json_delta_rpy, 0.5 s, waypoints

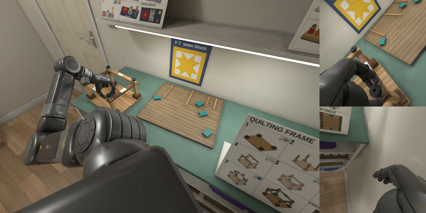R 276 -376 204, -25 4 -97, 95 -16 -26, 96, tips 15 -12 123, 21 106 124, 4 106 125, -13 107 122, -28 104 102. L 29 663 170, 0 0 -100, -96 -26 0, 28, tips 15 -26 124, 25 -68 126, 6 -69 126, -10 -42 56, -22 -42 51. Base. Head 62 46. Camera 26 71 619, 33 62 -72, 88 -47 0

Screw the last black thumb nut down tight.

{"right": {"position": {"x": 0.7, "y": -0.2, "z": -0.2}, "rotation": {"roll": 0.1, "pitch": 0.1, "yaw": 0.0}}, "left": {"position": {"x": 1.4, "y": -0.2, "z": 1.1}, "rotation": {"roll": 0.0, "pitch": 0.0, "yaw": 58.4}, "grip": 0.34, "thumb": {"thumb_x": 0.7, "thumb_y": 2.7, "thumb_z": 0.0}, "index": {"index_x": -1.0, "index_y": -2.0, "index_z": 0.0}, "middle": {"middle_x": 0.0, "middle_y": -1.9, "middle_z": -0.1}, "ring": {"ring_x": 0.1, "ring_y": 1.7, "ring_z": 6.6}, "little": {"little_x": 0.5, "little_y": 2.8, "little_z": 7.6}}}
